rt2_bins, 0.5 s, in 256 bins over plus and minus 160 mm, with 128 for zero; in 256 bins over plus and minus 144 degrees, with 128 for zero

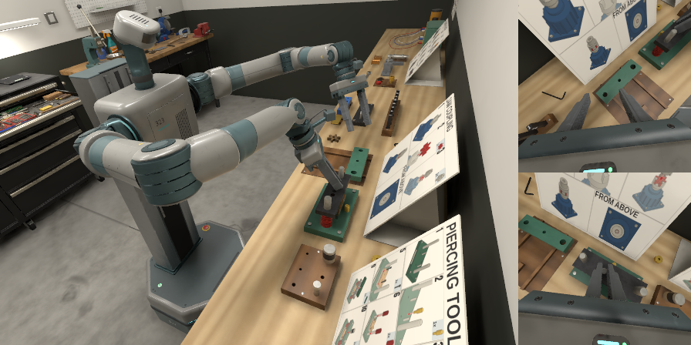R 692 10 101, 48 19 -86, 37 -93 0, 12. L 693 327 129, 40 -29 -87, -59 -81 0, 70. Base. Camera 815 -636 629, -41 70 -59, 89 44 -10

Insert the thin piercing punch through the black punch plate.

0 128 127 134 128 128 128 202 128 128 128 128 128 128 116 128 128 128
